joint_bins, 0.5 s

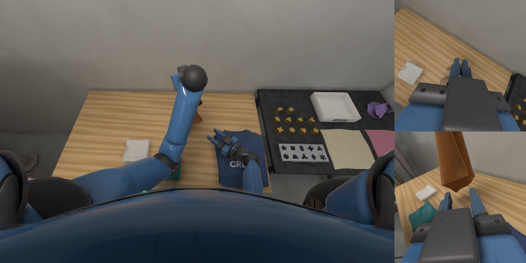R joints 7 -21 103 83 -54 -93, 442 -80 1027, 66 73 -18, 74 -67 0, 44. L joints -31 25 119 -37 -106 30, 582 70 1268, 68 27 -68, 37 -93 1, 7. Torso joints 836. Base. Head 0 63. Camera 94 0 1742, 46 0 -89, 0 -100 0

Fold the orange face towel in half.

124 127 130 127 132 129 120 129 127 131 129 127 126 21 128 115 157 127 128 128
